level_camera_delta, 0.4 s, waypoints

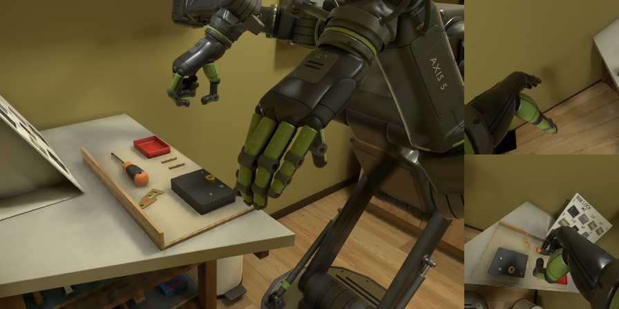R -71 258 737, 0 100 0, -92 0 -40, 12, tips 17 27 106, 18 66 107, 6 44 75, -10 40 66, -21 39 59. L 64 205 371, 0 100 0, 80 0 60, 96, tips 15 12 123, 21 -106 124, 4 -106 125, -13 -107 122, -28 -104 102. Base. Camera 470, 1 44 90, 100 -2 0

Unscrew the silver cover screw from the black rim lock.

R555650477501519500501t500500500i500500500m500500500r500500500l499500500 L500500499 B500500500
